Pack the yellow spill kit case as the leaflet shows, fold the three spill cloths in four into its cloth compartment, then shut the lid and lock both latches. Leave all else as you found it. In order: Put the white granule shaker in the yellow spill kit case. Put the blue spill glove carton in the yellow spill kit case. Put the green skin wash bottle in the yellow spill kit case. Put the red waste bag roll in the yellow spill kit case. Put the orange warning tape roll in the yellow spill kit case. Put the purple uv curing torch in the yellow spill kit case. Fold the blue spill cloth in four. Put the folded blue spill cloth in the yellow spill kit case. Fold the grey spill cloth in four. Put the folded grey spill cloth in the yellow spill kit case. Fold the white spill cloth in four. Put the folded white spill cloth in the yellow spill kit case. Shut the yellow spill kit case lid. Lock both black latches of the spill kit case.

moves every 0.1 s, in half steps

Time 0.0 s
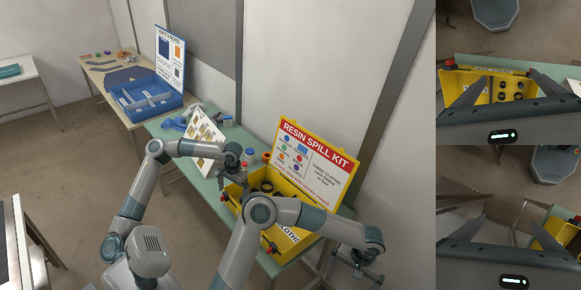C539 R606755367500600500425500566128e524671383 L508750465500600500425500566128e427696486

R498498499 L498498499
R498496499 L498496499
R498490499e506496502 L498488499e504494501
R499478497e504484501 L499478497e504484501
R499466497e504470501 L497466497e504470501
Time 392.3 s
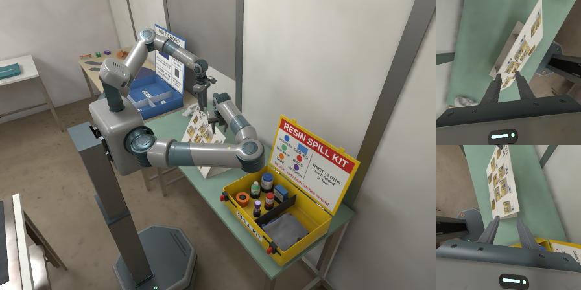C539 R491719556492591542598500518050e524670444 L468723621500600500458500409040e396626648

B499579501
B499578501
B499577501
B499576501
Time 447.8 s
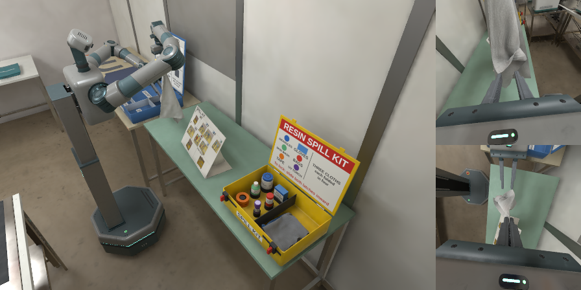C539 R411685675504600503582495557002e437632595 L394739695555553436425500434036e286683781

L469492559490512492500e427568502
L475494548492512493500
L481492536494510494500
L489494519
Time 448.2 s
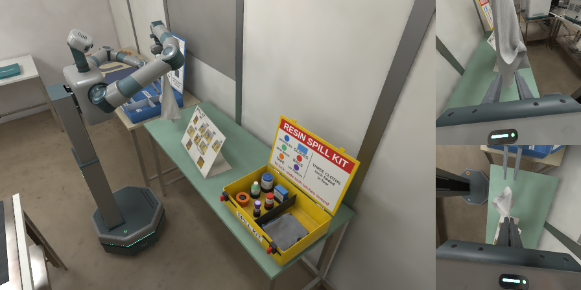C539 R410685675504600503582495557002e437633595 L389739704553548430420500439036e275692781

L493496508
L497498501
hold
hold
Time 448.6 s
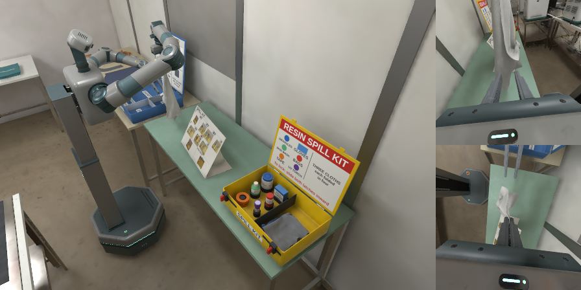C539 R411685675504600503582495557002e437633595 L389738706553547429420500440036e274693781

R499498497
hold
L499500496
L501500496
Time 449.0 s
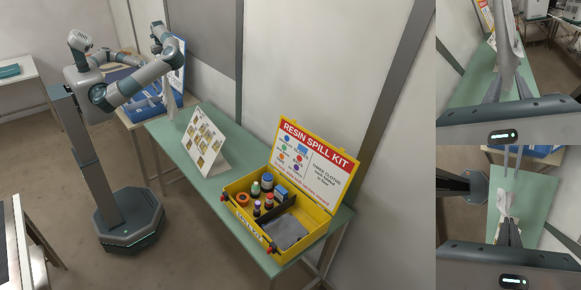C539 R411685675504600503582495557002e437633595 L389738706553547429420500440036e274693781

hold
hold
hold
hold
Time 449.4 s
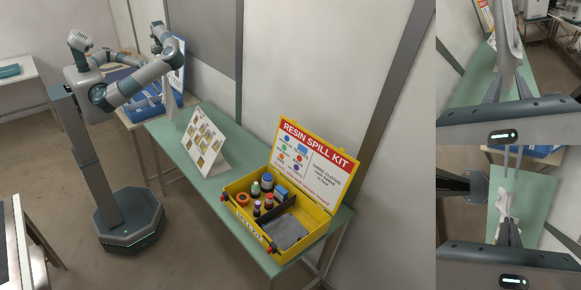C539 R411685675504600503582495557002e437633595 L389739706553547429420500440036e274693781

hold
hold
hold
hold
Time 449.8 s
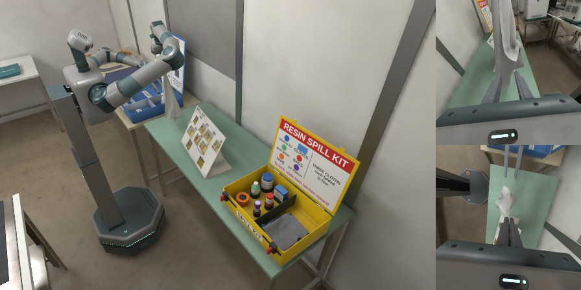C539 R411685675504600503582495557002e437633595 L389739706553547429420500440036e274693781

hold
hold
hold
hold
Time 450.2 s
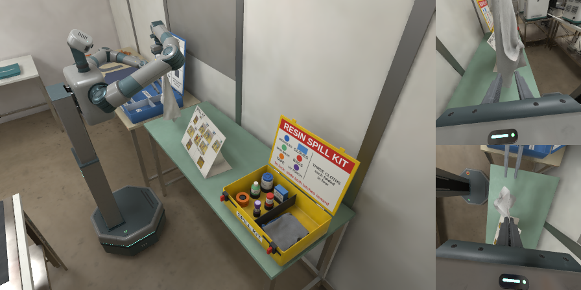C539 R411685675504600503582495557002e437633595 L389739706553547429420500440036e274693781

hold
hold
hold
hold
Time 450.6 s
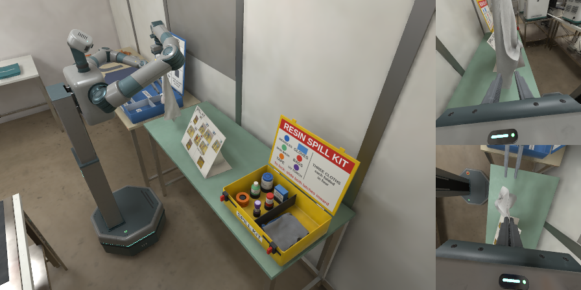C539 R411685675504600503582495557002e437633595 L389739706553547429420500440036e274693781

hold
hold
hold
hold
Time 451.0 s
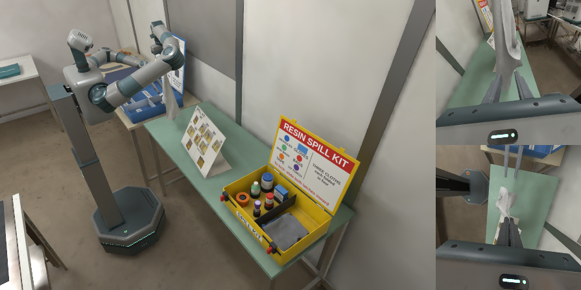C539 R411685675504600503582495557002e437633595 L389739706553547429420500440036e274693781

hold
hold
hold
hold
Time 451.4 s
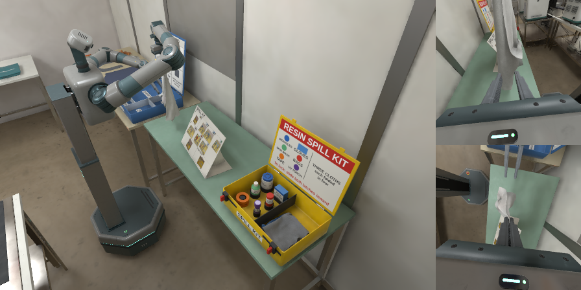C539 R411685675504600503582495557002e437633595 L389739706553547429420500440036e274693781

hold
hold
hold
hold
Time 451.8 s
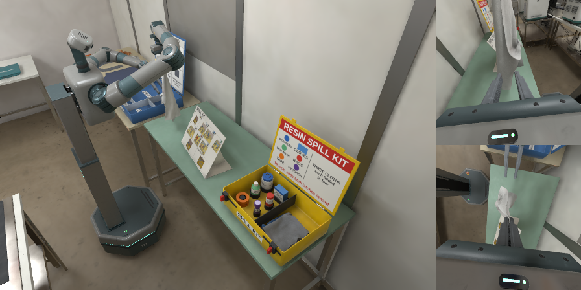C539 R411685675504600503582495557002e437633595 L389739706553547429420500440036e274693781

hold
hold
hold
hold
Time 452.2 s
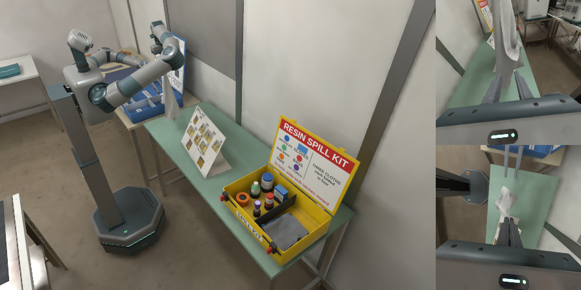C539 R411685675504600503582495557002e437633595 L389739706553547429420500440036e274693781

hold
hold
hold
hold
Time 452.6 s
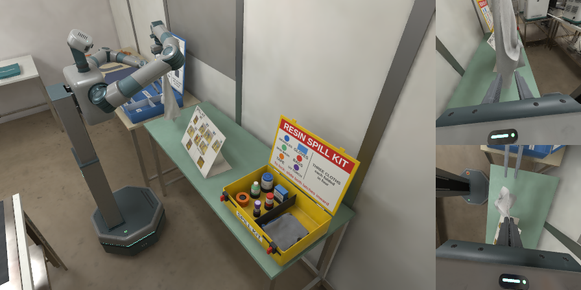C539 R411685675504600503582495557002e437633595 L389739706553547429420500440036e274693781

hold
hold
hold
hold
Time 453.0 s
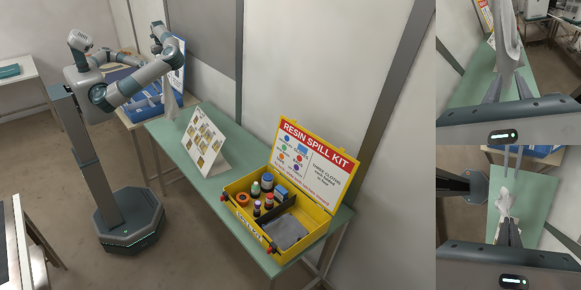C539 R411685675504600503582495557002e437633595 L389739706553547429420500440036e274693781

hold
hold
hold
hold
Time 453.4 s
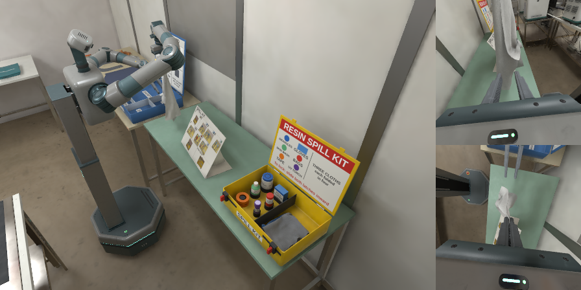C539 R411685675504600503582495557002e437633595 L389739706553547429420500440036e274693781

hold
hold
hold
hold
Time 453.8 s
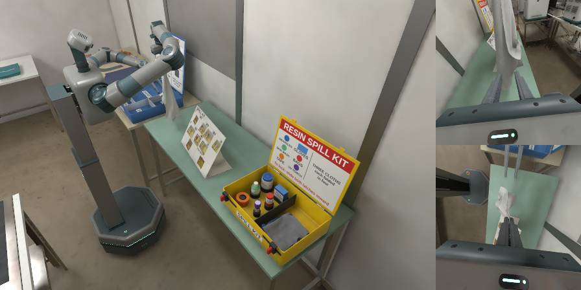C539 R411685675504600503582495557002e437633595 L389739706553547429420500440036e274693781

hold
hold
L499498497499500502504
L498496495497500503500
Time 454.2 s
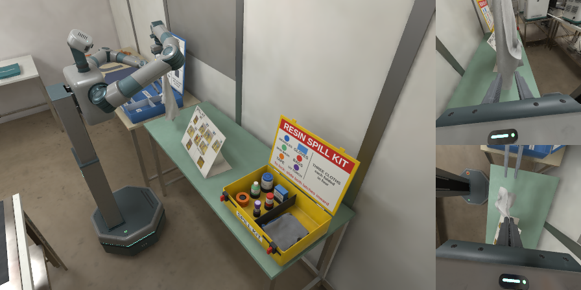C539 R411685675504600503582495557002e437633595 L389739706553547429420500440040e274693781

L498496493491500507500
L498494487485498514500
L497492484478498520500
L498490482473496524500
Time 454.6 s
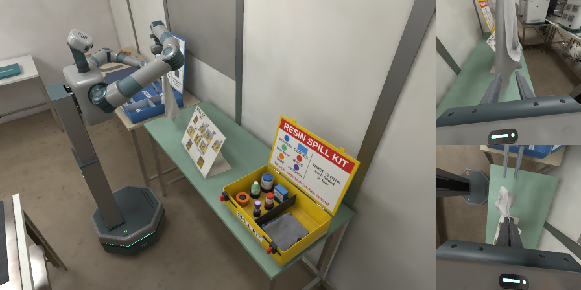C539 R411685675504600503582495557002e437633595 L389738705550545426421491440040e275694781

L498488482467496527500
L496488480467496529500
L496488480467498529500
L496488480467498529500
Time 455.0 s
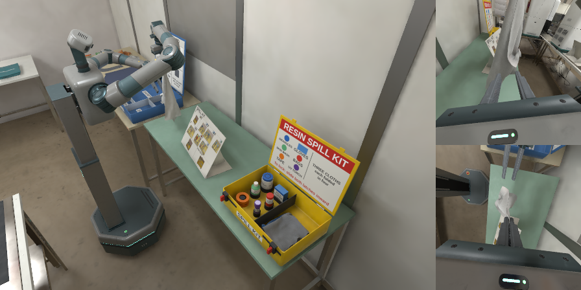C539 R411685675504600503582495557002e437633595 L388736702545539420425467442040e277697780

L496488480467496529500
L498486480467496529500
L498486480467496529500e518516496
L498488480467496529500
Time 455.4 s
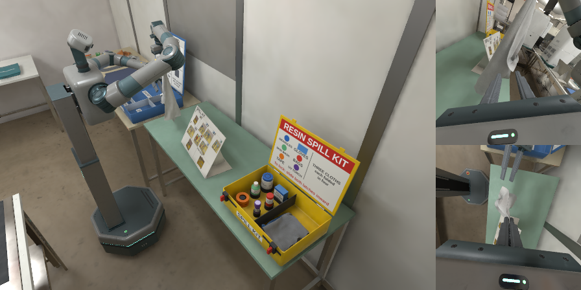C539 R411685675504600503582495557002e437633595 L388735699541530414434445449040e279701779

L498488480467496529500
L500488481467496529500
L501488484467496527500
L501490479471498524500
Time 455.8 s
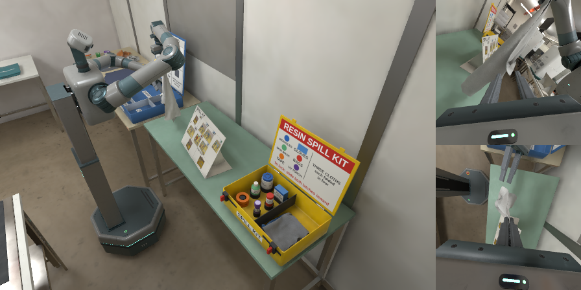C539 R411685675504600503582495557002e437633595 L388733697539519410445426461040e281704779

L502492475479498518500
L507496468488500511500
L510498465
L512500464497500501500
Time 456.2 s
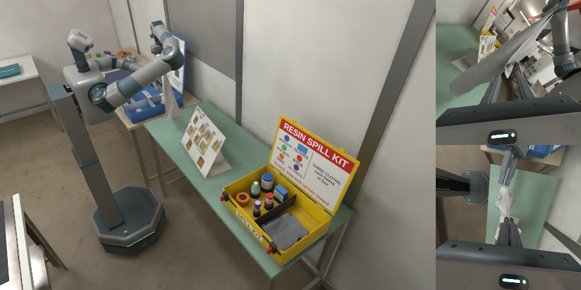C539 R411685675504600503582495557002e437633595 L389732693538513409452419468040e284706778

L512502464
L512502466
L511502468
L509502475
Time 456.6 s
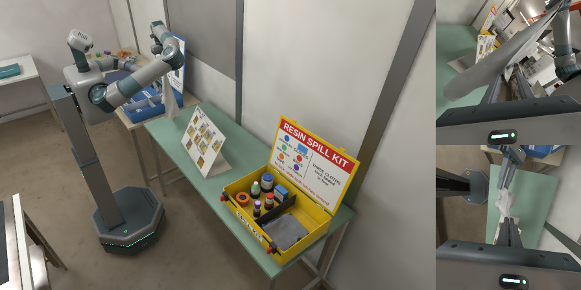C539 R411685675504600503582495557002e437633595 L392733687538513409452418468040e287708777

L505502480
L502500488
hold
L499498496
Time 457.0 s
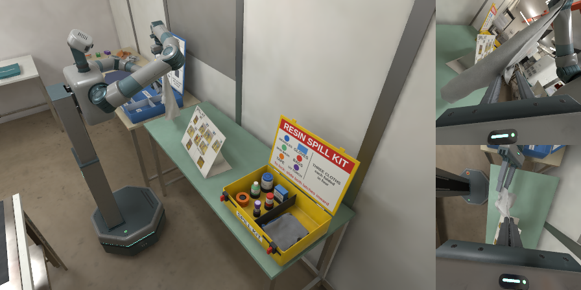C539 R411685675504600503582495557002e437633595 L392733685538513409452418468040e288709777

hold
hold
L499498497500500500460
hold
hold
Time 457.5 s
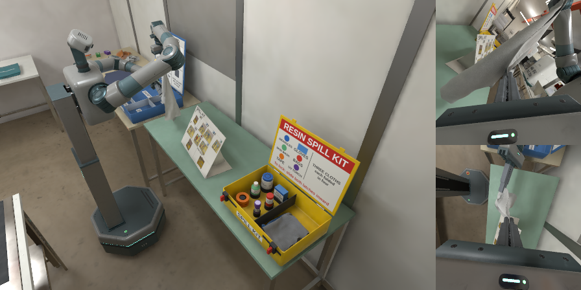C539 R411685675504600503582495557002e437633595 L392733685538513409452418468002e288709777

hold
hold
hold
hold
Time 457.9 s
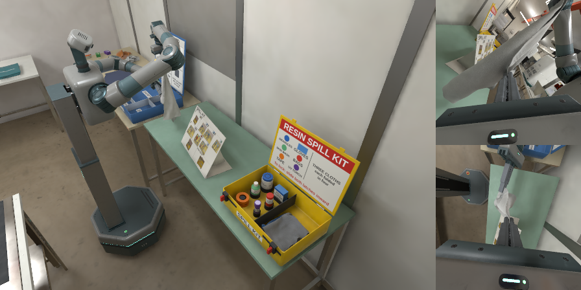C539 R411685675504600503582495557002e437633595 L392733685538513409452418468002e288709777

hold
hold
hold
L498498499503500499500
